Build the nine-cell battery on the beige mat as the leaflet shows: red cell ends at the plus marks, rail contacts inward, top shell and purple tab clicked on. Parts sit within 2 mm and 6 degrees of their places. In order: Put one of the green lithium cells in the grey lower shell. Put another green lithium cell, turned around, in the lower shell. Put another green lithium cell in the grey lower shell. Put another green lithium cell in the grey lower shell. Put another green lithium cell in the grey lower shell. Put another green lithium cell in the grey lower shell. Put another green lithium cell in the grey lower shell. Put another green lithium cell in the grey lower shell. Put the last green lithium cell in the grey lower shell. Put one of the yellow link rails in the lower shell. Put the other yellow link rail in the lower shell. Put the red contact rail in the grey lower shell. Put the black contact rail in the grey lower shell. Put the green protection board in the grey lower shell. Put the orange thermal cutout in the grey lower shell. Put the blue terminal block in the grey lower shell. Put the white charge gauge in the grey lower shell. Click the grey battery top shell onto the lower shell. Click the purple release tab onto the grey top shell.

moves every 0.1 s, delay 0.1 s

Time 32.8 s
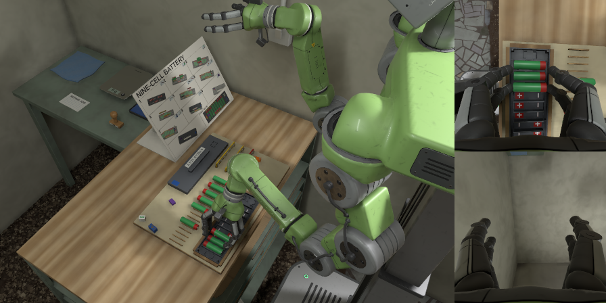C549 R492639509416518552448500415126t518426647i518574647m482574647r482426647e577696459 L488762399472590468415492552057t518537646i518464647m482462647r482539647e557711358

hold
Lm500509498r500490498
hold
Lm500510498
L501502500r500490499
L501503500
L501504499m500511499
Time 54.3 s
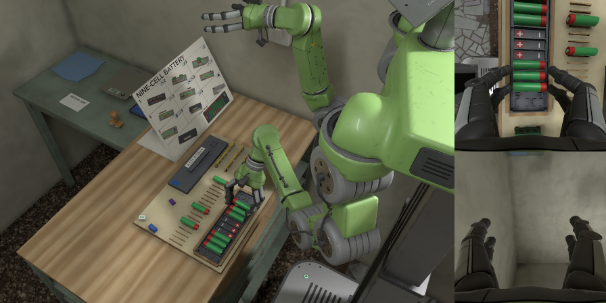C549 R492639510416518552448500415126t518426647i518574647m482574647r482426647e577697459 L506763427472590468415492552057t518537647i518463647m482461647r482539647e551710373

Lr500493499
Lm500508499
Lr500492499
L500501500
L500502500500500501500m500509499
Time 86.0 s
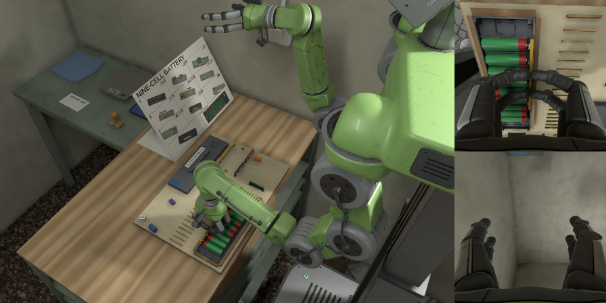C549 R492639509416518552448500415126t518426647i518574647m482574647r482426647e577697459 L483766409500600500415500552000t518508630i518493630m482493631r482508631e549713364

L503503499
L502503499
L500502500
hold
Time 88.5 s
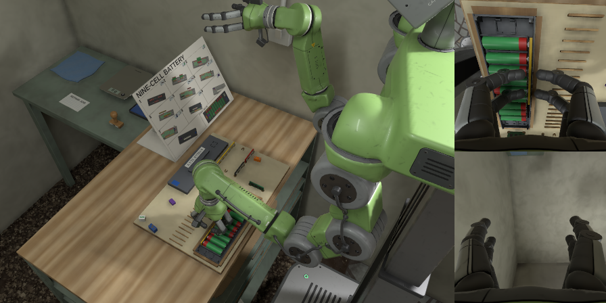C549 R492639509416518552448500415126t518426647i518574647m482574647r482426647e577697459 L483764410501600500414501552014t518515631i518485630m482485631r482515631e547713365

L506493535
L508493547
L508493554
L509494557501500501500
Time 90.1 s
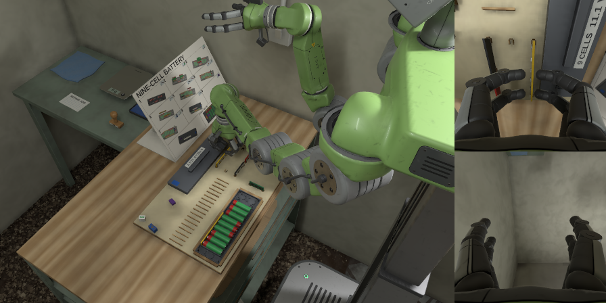C549 R492639510416518552447500415126t518426647i518574647m482574647r482426647e577697459 L494763488500600499415501552014t518515631i518485630m482485631r482515631e529690417

hold
hold
hold
hold
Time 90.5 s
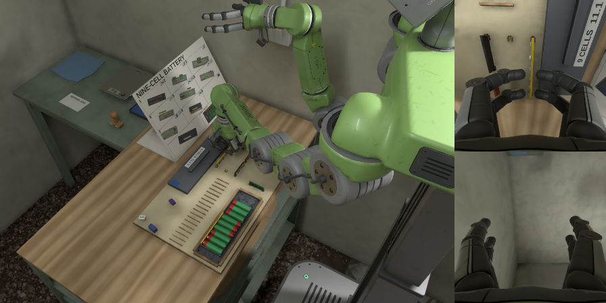C549 R492639510416518552448500415126t518426647i518574647m482574647r482426647e577697459 L494763489500600500415500552014t518515631i518485630m482485631r482515631e529690417

L501499496
L500499496
hold
L501499496
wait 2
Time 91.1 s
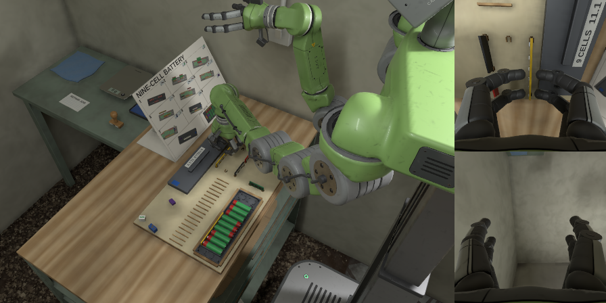C549 R492639510416518552448500415126t518426647i518574647m482574647r482426647e577697459 L494763489500600500415500552014t518515631i518485630m482485631r482515631e529690417

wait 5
L502502496
L501505496
L501508496500500501500
L501509496
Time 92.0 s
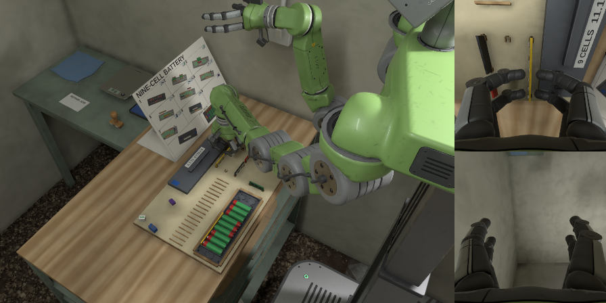C549 R492639510416518552448500415126t518426647i518574647m482574647r482426647e577697459 L494766489500600500415500552014t518515631i518485630m482485631r482515631e529689418

L503509495
L503506495t500497499i500503500m500503500r500496499
L502504494t500494499i500505500m500505500r500494499
Lt500495500m500505500
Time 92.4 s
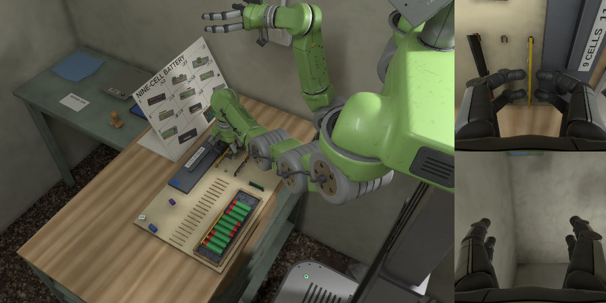C549 R492639510416518552448500415126t518426647i518574647m482574647r482426647e577697459 L494769489500600500415500552010t518513630i518487630m482487631r482512631e528689419

L502500494t500496500i500505500m500505500r500495500
Lt500497500i500505500m500505500r500495500
Lt500497500i500505500m500505500r500495500
Lt500496500i500505500m500505500r500496500
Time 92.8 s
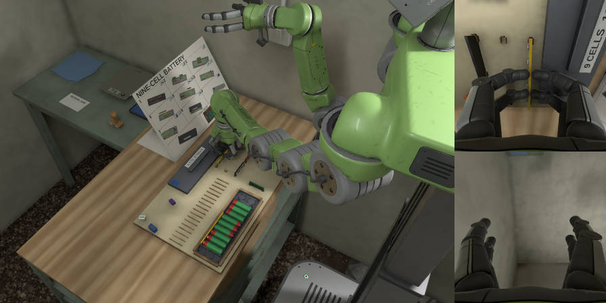C549 R492639510416518552448500415126t518426647i518574647m482574647r482426647e577697459 L494770489500600500415500552000t518508630i518492631m482492631r482507631e528689419

Lt500496500i500500499m500500499r500500499
Lt500500499i500503498m500503498r500496498
L503497495t500498497i500506496m500507496r500493496
L502493495t500497496i500510494m500510494r500491494
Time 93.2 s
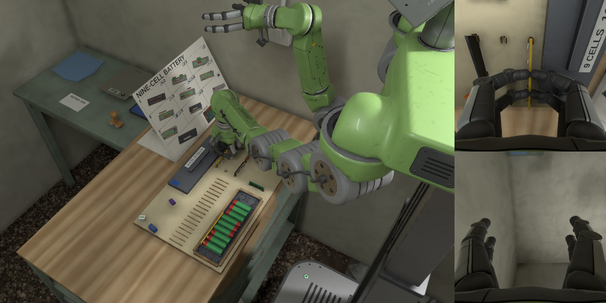C549 R492639510416518552448500415126t518426647i518574647m482574647r482426647e577697459 L494769489500600500415500552000t518507630i518492631m482492631r482507631e528689419

L502487496i500509495
L502482496i500508495
L502480495500499500500
L502483493500496500500
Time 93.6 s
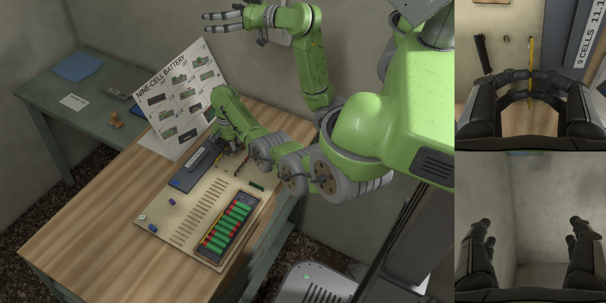C549 R492639510416518552448500415126t518426647i518574647m482574647r482426647e577697459 L494763489500600500415500552000t518507630i518493631m482493631r482507631e529690417

L502487488500490500500
L504492481500481500500
L506495473500471500500
L507496467500463500500
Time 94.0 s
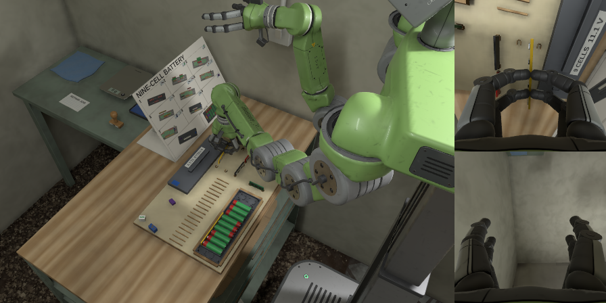C549 R492639510416518552448500415126t518426647i518574647m482574647r482426647e577697459 L495759483499600501404499528000t518507630i518493631m482493631r482507631e532696411

L507496462500457500500
L507496460499455500500
L508497460499454499500
L508498460499453499500
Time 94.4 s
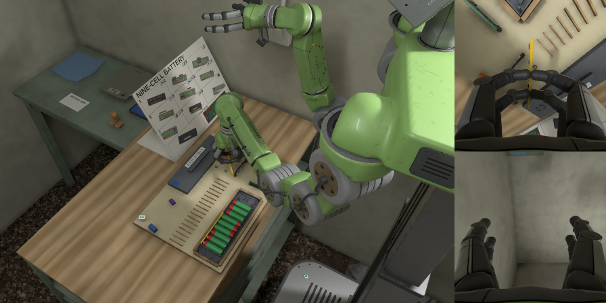C549 R492639510416518552448500415126t518426647i518574647m482574647r482426647e577697459 L498757467499600501406499466000t518507630i518493631m482493631r482507631e536705397

L508499460499453499500
L508500460499454500500
L508501460499454500500
L508502460499453499500
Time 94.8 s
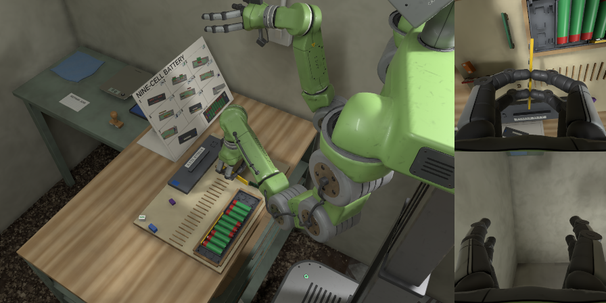C549 R492639510416518552448500415126t518426647i518574647m482574647r482426647e577697459 L501757451499600500448500415000t518507630i518493631m482493631r482507631e542711384

L509502460499453499500
L508503460499453500500
L508504460499454500500
L508505461499454499500
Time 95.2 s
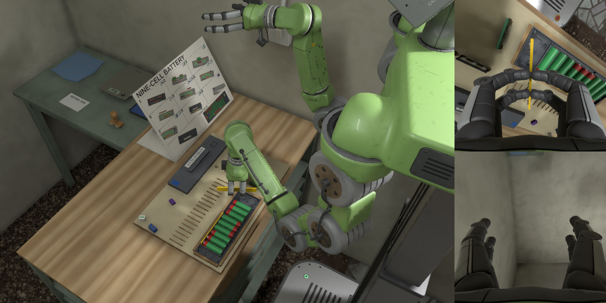C549 R492639510416518552448500415126t518426647i518574647m482574647r482426647e577697459 L504757435500600500512500401000t518507630i518493631m482493631r482507631e548715372

L509506461499454499500
L508506462499455500500
L508507465499459500500
L507506471500466500500
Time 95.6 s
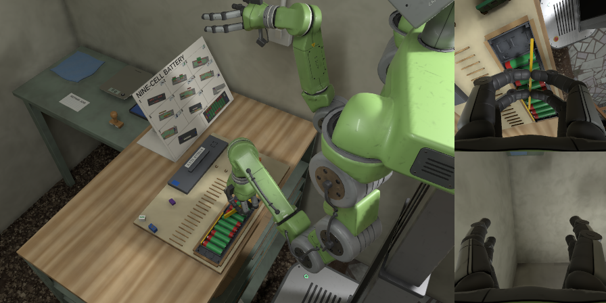C549 R492639509416518552448500415126t518426647i518574647m482574647r482426647e577697459 L507759420500600500570500428000t518507630i518493631m482493631r482507631e555718360

L505509480500476500500t500496498i500507496r500490493
L503514488499486500500
L502516494499493500500
L501513498
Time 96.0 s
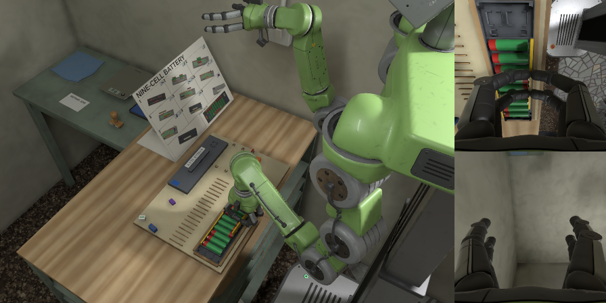C549 R492639509416518552448500415126t518426647i518574647m482574647r482426647e577697459 L508764414501600500585499448000t518507630i518493631m482493631r482507631e559719356

L501509499
hold
hold
hold
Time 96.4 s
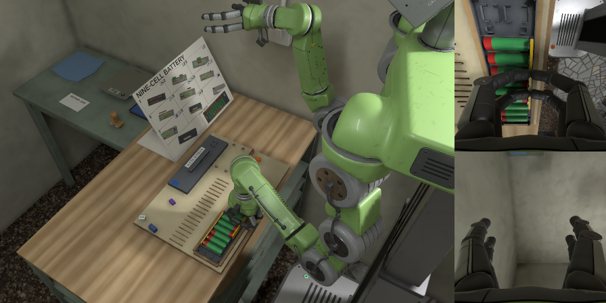C549 R492639510416518552448500415126t518426647i518574647m482574647r482426647e577697459 L508766414501600500585499448000t518507630i518493631m482493631r482507631e559719355

hold
hold
L502501500
L503501500
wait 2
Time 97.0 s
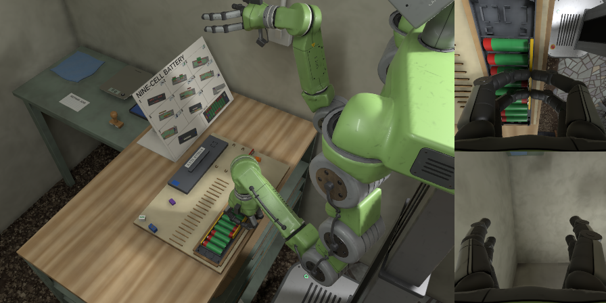C549 R492639510416518552448500415126t518426647i518574647m482574647r482426647e577697459 L508766414501600500585499448000t518507630i518493631m482493631r482507631e560719355

hold
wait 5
L500502498
L499503498500499500500
L500503498
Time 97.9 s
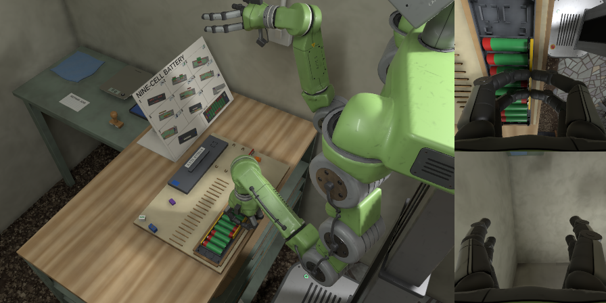C549 R492639509416518552448500415126t518426647i518574647m482574647r482426647e577697459 L508766413501600500586499448000t518507630i518493631m482493631r482507631e560719355

L501503499
L502503499501500501500
L502502499500500501500
L503502498499500501500
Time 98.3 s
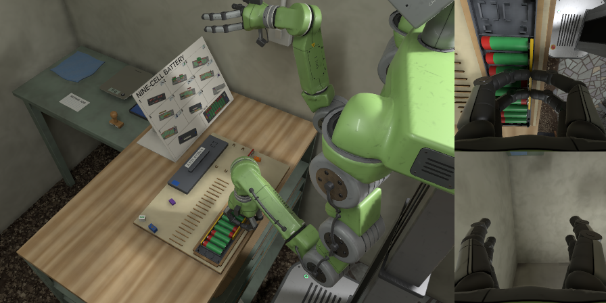C549 R492639510416518552448500415126t518426647i518574647m482574647r482426647e577697459 L508767413500600500586500449000t518507630i518493631m482493631r482507631e560719354

L502502499498500501500i500507497r500489492
L502502500498500501500
L503502502t500497498i500505498m500507496r500491494
L502503501501500500500t500499499i500502499m500503499r500497498
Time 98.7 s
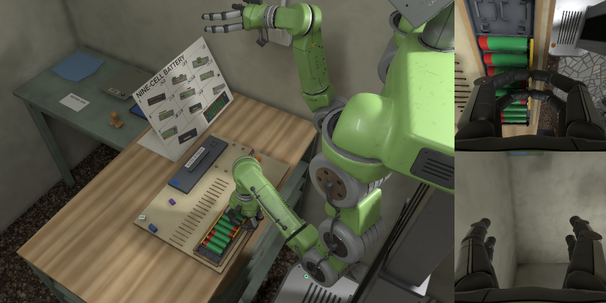C549 R492639510416518552448500415126t518426647i518574647m482574647r482426647e577697459 L509768413499600497586500449000t518507630i518493631m482493631r482507631e560719355

L501503499503500499500t500501500i500499500m500499500r500501500
Lt500502500i500498500
L501502499t500503500i500497500m500497500r500503500
Lt500506500i500494500m500494500r500506500
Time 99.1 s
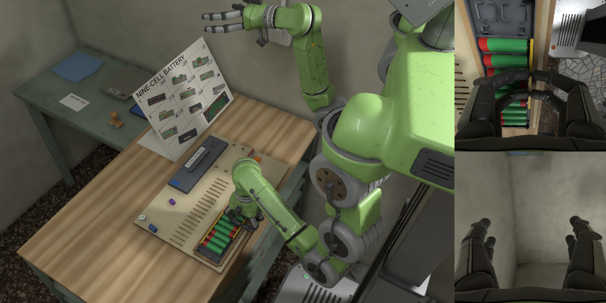C549 R492639509416518552448500415126t518426647i518574647m482574647r482426647e577697459 L509768413500600500586500448002t518509631i518491631m482492631r482508631e560719354

Lt500506500i500494500m500493500r500507500
Lt500504500r500505500
Lm500497500
L501500499
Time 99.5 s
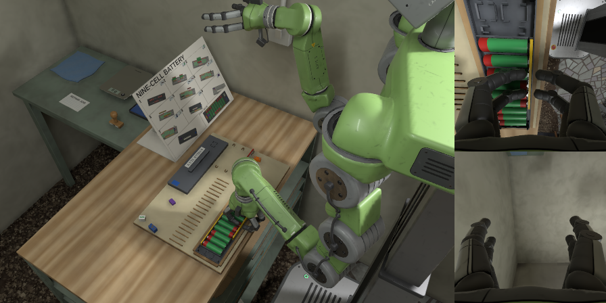C549 R492639510416518552448500415126t518426647i518574647m482574647r482426647e577697459 L508769414500600500586500449013t518515630i518486631m482486631r482515631e560719354

L501498499
L501495499
L502493501500502500500
L502492505500506500500
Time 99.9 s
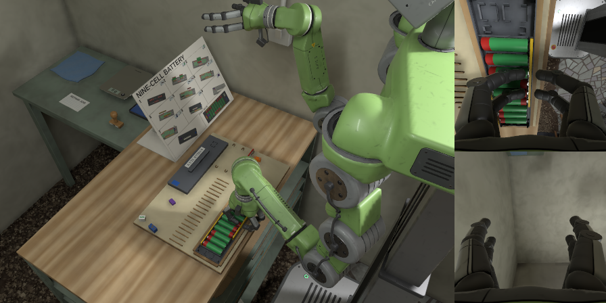C549 R492639509416518552448500415126t518426647i518574647m482574647r482426647e577697459 L508766414500600500585500448013t518515630i518486631m482485631r482515631e560719354

L503493512500514500500
L503495519500524500500
L504496526500534500500
L504495532500540500500
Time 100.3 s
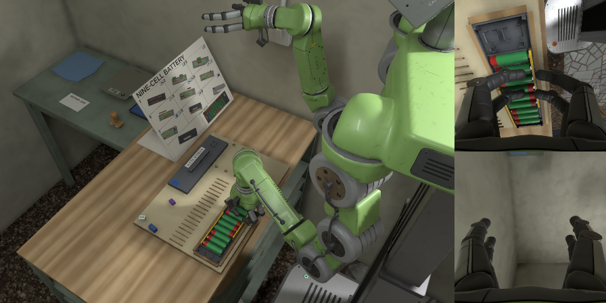C549 R492639509416518552447500415126t518426647i518574647m482574647r482426647e577697459 L509764421500600500564500423013t518515631i518486631m482485631r482515631e556719359

L505495535500544500500
L505495536500546500500
L505495537500546499500
L505496537500546499500
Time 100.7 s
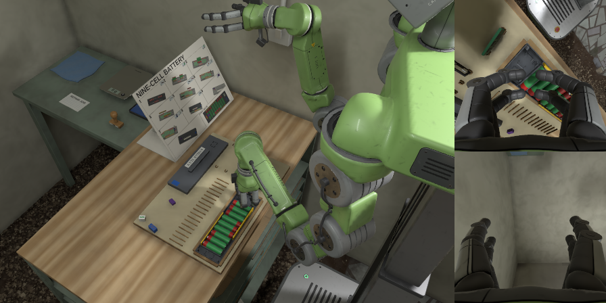C549 R492639510416518552447500415126t518426647i518574647m482574647r482426647e577697459 L511762437500600499504499400013t518515631i518486631m482485631r482515631e550717370

L505497536501546500500
L506498535501547500500
L505498536501547500500
L505499536501546500500
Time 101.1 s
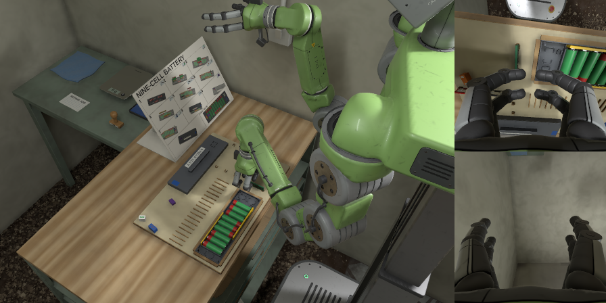C549 R492639510416518552447500415126t518426647i518574647m482574647r482426647e577697459 L513761452500600499440499420013t518515631i518486631m482485631r482515631e546714382

L505500535501546500500
L505501535501546500500
L505501535501546500500
L505502535501546500500
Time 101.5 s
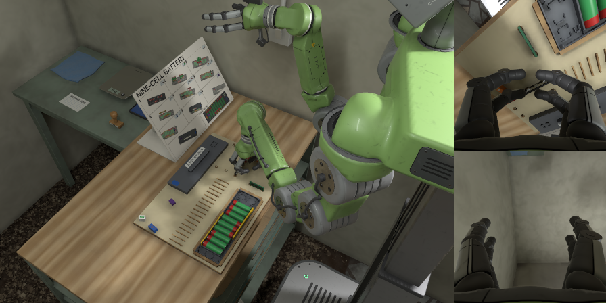C549 R492639510416518552447500415126t518426647i518574647m482574647r482426647e577697459 L514761468500600499403500474013t518515631i518486631m482485631r482515631e543708395

L505503534501545500500
L505504532501543500500
L504503528501537500500
L503503521501530500500
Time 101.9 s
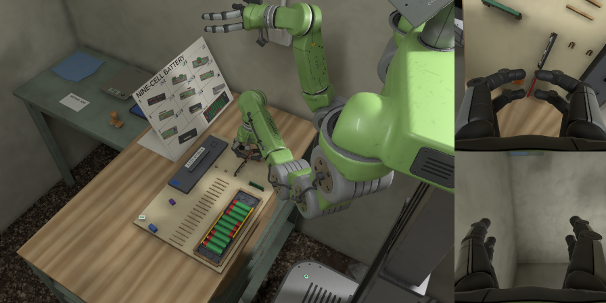C549 R492639510416518552447500415126t518426647i518574647m482574647r482426647e577697459 L516763483500600499406500534013t518515631i518485631m482485631r482515631e541701408

L502502512501520500500
L501501505501510500500
L501501500501504500500
hold
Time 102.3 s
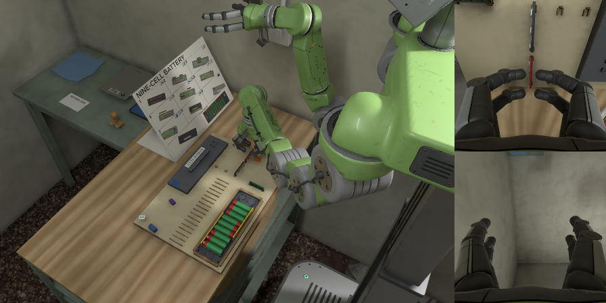C549 R492639510416518552447500415126t518426647i518574647m482574647r482426647e577697459 L517763487500600499415500552013t518515631i518485631m482485631r482515631e541699411

hold
hold
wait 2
L500499497
L500499496
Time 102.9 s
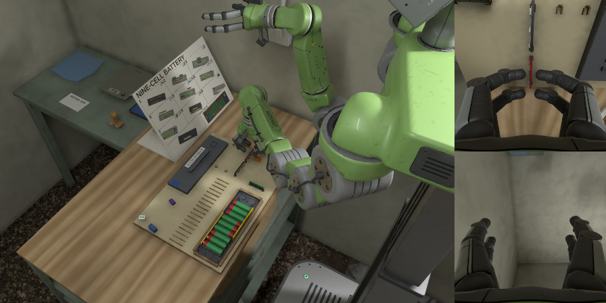C549 R492639510416518552448500415126t518426647i518574647m482574647r482426647e577697459 L516763487500600500415500552013t518515631i518485631m482485631r482515631e541699411

L500499496
hold
hold
hold
L501503498
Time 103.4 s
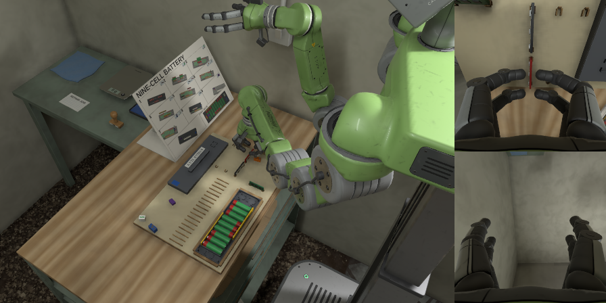C549 R492639510416518552448500415126t518426647i518574647m482574647r482426647e577697459 L516763487500600500415500552013t518515631i518485631m482485631r482515631e541699411

L501506497
L500509497
L500510498
L501509498
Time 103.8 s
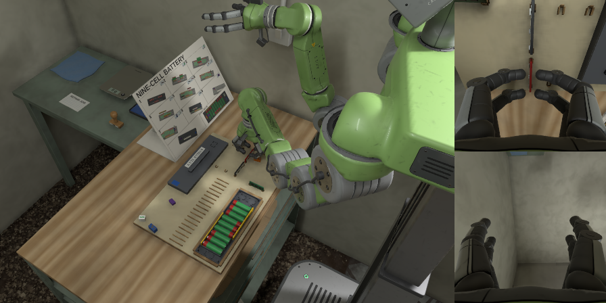C549 R492639510416518552448500415126t518426647i518574647m482574647r482426647e577697459 L516767487500600500415500552013t518515631i518485631m482485631r482515631e541699411

L501508497t500496500i500503500m500503500r500497500
L501505497t500494500i500506500m500505500r500495500
L501503497m500505500r500495500
Lt500496500i500506500m500505500r500495500
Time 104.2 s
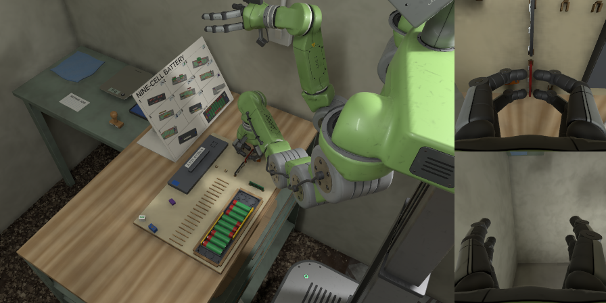C549 R492639510416518552448500415126t518426647i518574647m482574647r482426647e577697459 L516769487500600500415500552004t518510631i518490631m482489631r482511631e541699411

Lt500497500i500506499m500505499r500495499
Lt500497500m500505500r500495500
Lt500496500m500505500r500495500
L501499497t500500499i500503498m500501499r500498499
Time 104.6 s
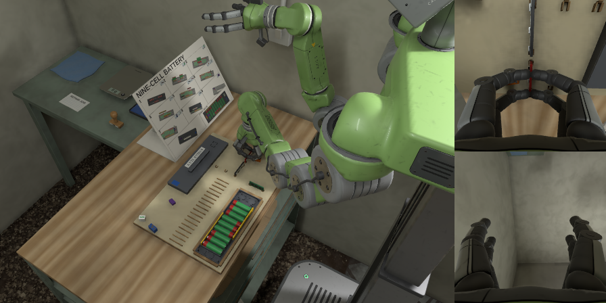C549 R492639510416518552448500415126t518426647i518574647m482574647r482426647e577697459 L516769487500600500415500552000t518507631i518493632m482493631r482507632e541699411

L501494497t500498497i500507496m500505496r500495496
L500487497t500496496i500510494m500508494r500492494
L499481495i500509494
L498479490
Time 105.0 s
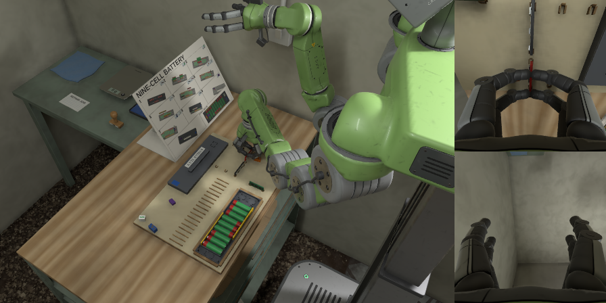C549 R492639510416518552448500415126t518426647i518574647m482574647r482426647e577697459 L516765486500600500415500552000t518508631i518493631m482493631r482508631e541700410

L494484478
L490490466
L485494452
L481495444
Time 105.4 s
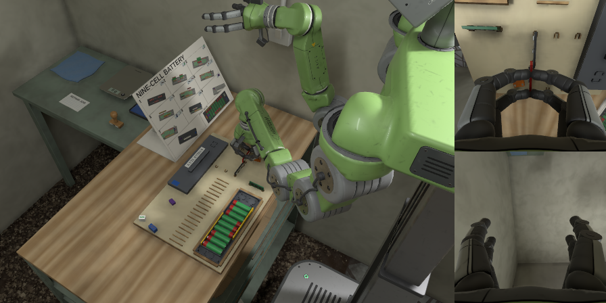C549 R492639510416518552448500415126t518426647i518574647m482574647r482426647e577697459 L512759474500600501415499552000t518508631i518493631m482493631r482508631e541705400

L480498438
L480501437
L479504437
L480506440
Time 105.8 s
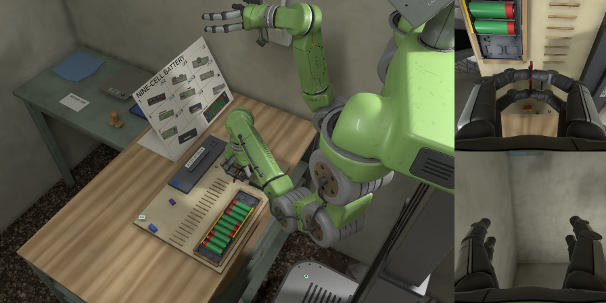C549 R492639509416518552448500415126t518426647i518574647m482574647r482426647e577697459 L503759449500600501415499552000t518508631i518493631m482493631r482508631e543711381

L484508449
L487509459
L492511473
L496514485
